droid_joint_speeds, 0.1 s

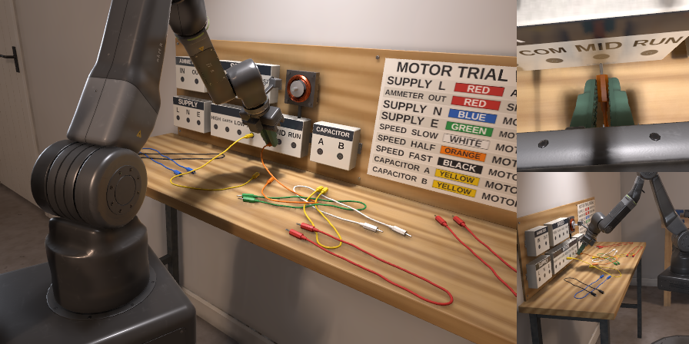R joints -35 35 99 -38 15 51, 590 261 914, 54 18 -82, 31 -95 0, 12. Torso joints 396. Base. Camera -32 -545 1187, 55 76 -34, 82 -57 5

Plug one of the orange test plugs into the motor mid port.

[-0.01, 0.04, -0.06, -0.18, 0.11, 0.18, 1.00, 0.000, 0.000, 0.000, 0.00]
